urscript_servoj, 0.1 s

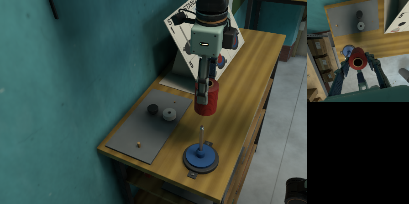R joints -5 18 -4 104 1 56 6, 493 11 205, 2 -1 -100, -9 -100 1, 57. Torso joints 360. Camera 413 554 643, 29 -70 -66, -95 -31 -9
servoj([-0.0807, 0.3211, -0.0621, 1.8225, 0.0124, 0.9832, 0.1043])
rq_move(150)
set_torso([0.360])

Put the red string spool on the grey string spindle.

servoj([-0.1588, 0.2998, -0.0568, 1.7915, 0.0132, 1.0444, 0.2913])
rq_move(166)
